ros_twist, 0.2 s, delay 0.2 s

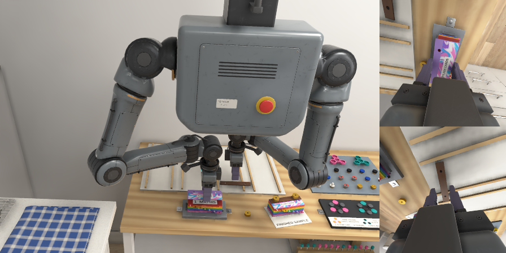R 288 -84 828, 0 -7 -100, 100 -9 1, 34. L 140 44 848, 2 0 -100, -100 0 -2, 49. Base. Camera -809 143 1692, 86 -2 -51, 0 -100 5

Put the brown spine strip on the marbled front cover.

right_twist: {linear: {x: 0.004, y: -0.008, z: -0.080}, angular: {x: -0.04, y: 0.00, z: -0.03}}
right_gripper: {position: 0.034}
left_twist: {linear: {x: -0.005, y: 0.001, z: -0.020}, angular: {x: 0.03, y: 0.04, z: 0.01}}
left_gripper: {position: 0.044}
cmd_vel: {linear: {x: 0.000, y: 0.000}, angular: {z: 0.00}}
